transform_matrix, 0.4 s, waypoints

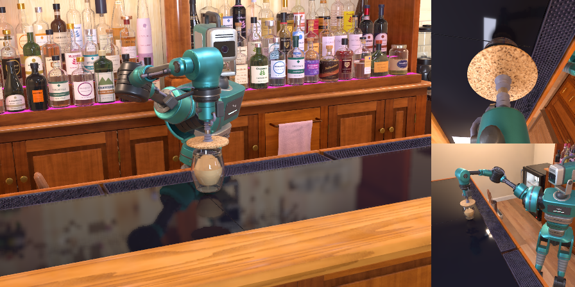R 265 -556 121, 0 0 -100, -91 40 0, 0. Camera 833 -1735 466, -41 88 -26, 91 41 -3
matrix: -0.404 -0.915 0.001 0.265 -0.915 0.404 0.003 -0.556 -0.003 0.001 -1.000 0.121; gripper: 0.000

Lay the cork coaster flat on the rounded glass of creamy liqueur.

matrix: -0.404 -0.915 0.003 0.264 -0.915 0.404 -0.005 -0.559 0.003 -0.005 -1.000 0.109
